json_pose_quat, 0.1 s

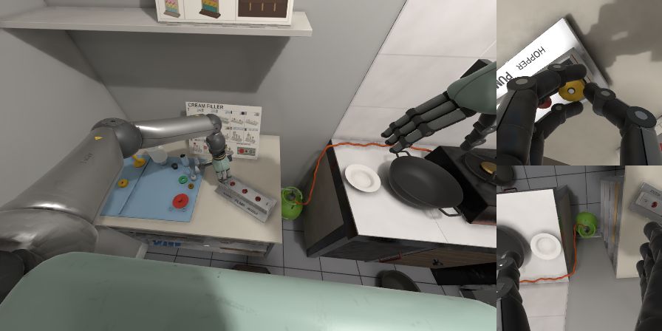R 409 -344 1360, 0 0 -100, 0 100 0, 126, tips 0 -75 145, 23 74 147, 0 74 147, -23 74 147. L 573 176 902, -5 -3 -100, 91 41 -6, 23, tips 0 13 144, 23 -2 141, 0 -28 148, -23 -1 142. Base. Camera 129 6 1604, 60 6 -80, 10 -99 0
{"right": {"position": [0.409, -0.344, 1.360], "rotation": [0.001, 0.000, -1.000, 0.000], "gripper": 0.126, "thumb": [0.000, -0.075, 0.145], "index": [0.023, 0.074, 0.147], "middle": [0.000, 0.074, 0.147], "ring": [-0.023, 0.074, 0.147]}, "left": {"position": [0.573, 0.176, 0.902], "rotation": [0.014, -0.545, -0.838, 0.025], "gripper": 0.023, "thumb": [0.000, 0.013, 0.144], "index": [0.023, -0.002, 0.141], "middle": [0.000, -0.028, 0.148], "ring": [-0.023, -0.001, 0.142]}, "base": [0.000, 0.000, 0.000]}

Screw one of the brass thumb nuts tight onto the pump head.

{"left": {"rotation": [0.015, -0.626, -0.779, 0.022], "gripper": 0.008, "thumb": [0.000, -0.003, 0.136], "index": [0.023, -0.001, 0.141], "middle": [0.000, 0.002, 0.139]}}
